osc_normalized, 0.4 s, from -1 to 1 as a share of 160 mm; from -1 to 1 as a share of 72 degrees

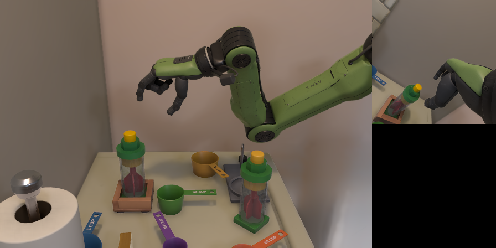R 536 -400 277, 27 -37 -89, 78 -46 43, 40, tips 15 9 124, 15 84 125, 6 44 74, -10 40 66. Base. Camera 809 283 553, -42 -81 -41, -89 46 0

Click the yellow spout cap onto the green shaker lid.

[-0.083, 0.043, 0.055, -0.038, -0.023, 0.025, 0.17, 0.000, 0.000, 0.000, 0.000, 0.000, 0.000, 0.000, 0.000, 0.000, 0.000, 0.000, 0.000, 0.000, 0.000, 0.000]
